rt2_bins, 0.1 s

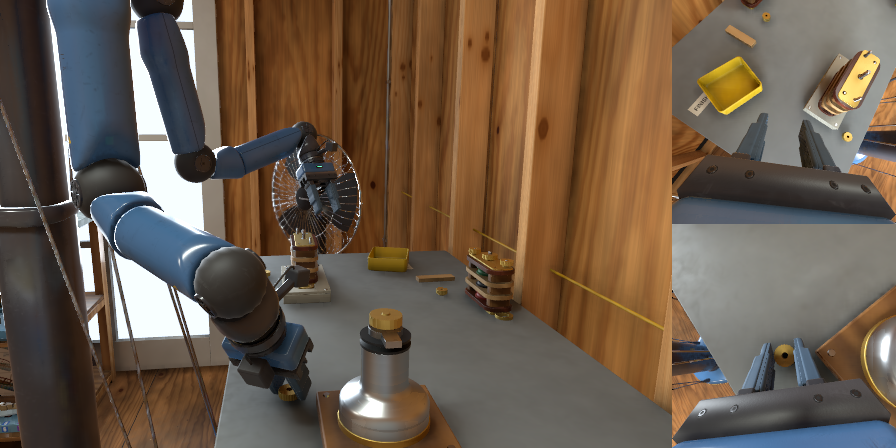R 333 -354 880, 28 49 -82, 86 -50 0, 29. L 462 290 1014, 23 -52 -82, -91 -41 0, 45. Base. Camera 312 -972 1227, 13 97 -20, 99 -14 0

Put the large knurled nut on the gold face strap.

0 128 128 129 128 128 128 205 128 128 128 128 128 128 134 128 128 128
